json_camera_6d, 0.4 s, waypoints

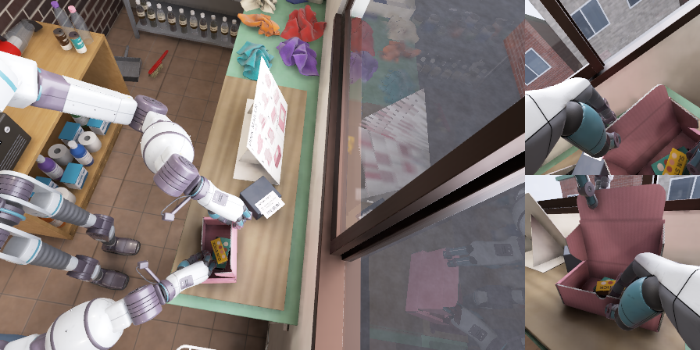R -214 282 1034, 1 -18 98, 99 -10 -3, 0, tips 24 53 150, 29 71 154, 6 70 153. L -93 141 909, 6 47 88, -98 -16 15, 5, tips 22 -46 152, 30 -70 154, 6 -73 154. Base. Camera 1949, 11 -43 -90
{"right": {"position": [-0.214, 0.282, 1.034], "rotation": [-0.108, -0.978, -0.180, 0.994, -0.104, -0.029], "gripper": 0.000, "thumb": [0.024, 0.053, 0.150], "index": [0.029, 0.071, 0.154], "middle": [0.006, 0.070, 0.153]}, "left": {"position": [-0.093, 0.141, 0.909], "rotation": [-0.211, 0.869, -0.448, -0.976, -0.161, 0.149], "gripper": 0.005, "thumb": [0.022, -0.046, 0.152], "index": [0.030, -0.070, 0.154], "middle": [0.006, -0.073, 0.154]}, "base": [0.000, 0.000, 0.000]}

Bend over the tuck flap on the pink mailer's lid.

{"right": {"position": [-0.216, 0.284, 1.043], "rotation": [-0.100, -0.978, -0.184, 0.995, -0.099, -0.013], "gripper": 0.000, "thumb": [0.021, 0.066, 0.144], "index": [0.029, 0.056, 0.148], "middle": [0.006, 0.067, 0.152]}, "left": {"position": [-0.093, 0.142, 0.911], "rotation": [-0.211, 0.873, -0.440, -0.970, -0.132, 0.204], "gripper": 0.000, "thumb": [0.024, -0.066, 0.145], "index": [0.029, -0.056, 0.149], "middle": [0.006, -0.066, 0.151]}, "base": [0.000, 0.000, 0.000]}
